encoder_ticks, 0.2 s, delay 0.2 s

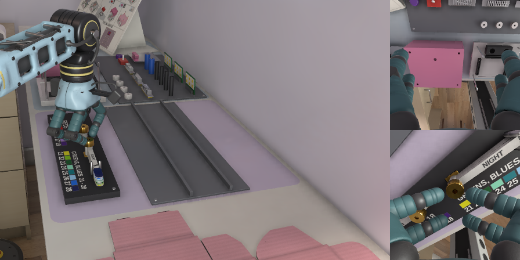R joints 7 59 -22 128 57 -98 172, 351 -275 813, 0 0 -100, -62 -78 0, 22, tips 19 -19 109, 19 19 109, -19 16 109, -19 -17 108. L joints 106 51 -94 94 -79 97 -47, 498 246 1023, 0 0 -100, 0 -100 0, 112, tips 19 66 131, 19 -66 131, -19 -66 131, -19 66 131. Torso joints 661. Base. Camera 243 -1046 1216, 38 82 -43, 92 -38 8
2125,2722,1795,3507,2701,927,4009,22,19,-19,109,19,19,109,-19,16,109,-19,-17,108,3254,2630,973,3116,1144,3155,1514,112,19,66,131,19,-66,131,-19,-66,131,-19,66,131,661,0,0,2048

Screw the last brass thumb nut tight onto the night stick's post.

2128,2768,1780,3513,2727,964,3789,20,19,-18,110,19,18,110,-19,17,108,-19,-18,109,3254,2630,973,3117,1144,3155,1514,112,19,66,131,19,-66,131,-19,-66,131,-19,66,131,662,0,0,2048
